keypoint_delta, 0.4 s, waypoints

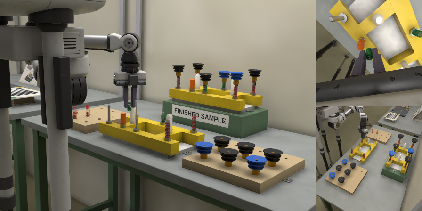R -98 297 1415, 0 100 0, 92 0 39, 16. Base. Camera 407, 0 21 98, 100 -2 0

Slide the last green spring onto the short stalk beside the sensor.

R527509454516500504486500492 B500500500
